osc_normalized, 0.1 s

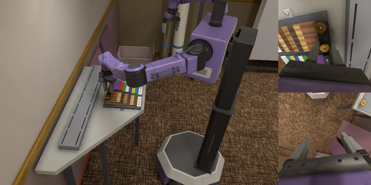R 383 -292 258, 0 0 -100, 62 79 0, 94. L 533 288 65, 1 0 -100, 100 4 1, 33. Base. Camera -114 1199 935, 34 -70 -63, -89 -45 2

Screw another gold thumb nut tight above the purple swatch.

[0.000, 0.000, 0.000, 0.000, 0.000, 0.000, -1.00, -0.001, 0.000, 0.043, 0.000, 0.000, 0.000, 0.30, 0.000, 0.000, 0.000]
